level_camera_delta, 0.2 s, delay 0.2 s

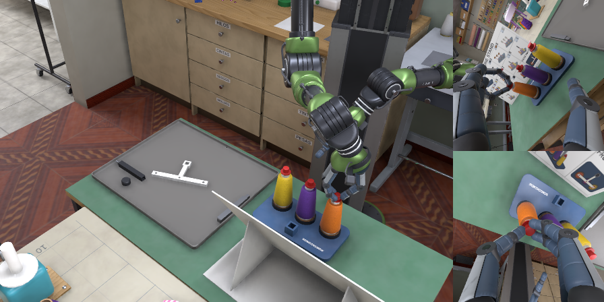R 281 808 816, -9 100 1, -99 -9 13, 6, tips 0 -12 145, 12 9 146, -12 11 145. L 283 789 992, -68 28 -67, -14 86 50, 126, tips 0 75 145, 12 -74 147, -12 -74 147. Base. Camera 1787, 0 63 77, 100 0 0

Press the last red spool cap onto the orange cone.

R499496500500498500494t500503499i500498499m500497499 L500500500i500500500m500500500 B500500500
